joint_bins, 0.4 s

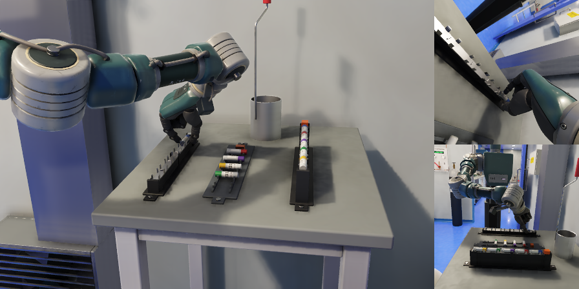R joints 67 9 -72 61 108 -91 -130, 516 120 914, 8 45 -89, -99 17 0, 8, tips 14 30 125, 15 63 126, 6 44 69, -10 41 61, -21 40 55. Torso joints 724. Base. Camera 626 -780 1214, -4 94 -33, 100 4 -3

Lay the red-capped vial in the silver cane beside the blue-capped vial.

130 129 130 131 129 126 131 24 128 128 128 128 128 128 128 128 130 128 128 130 128 128 130 128 128 128 128
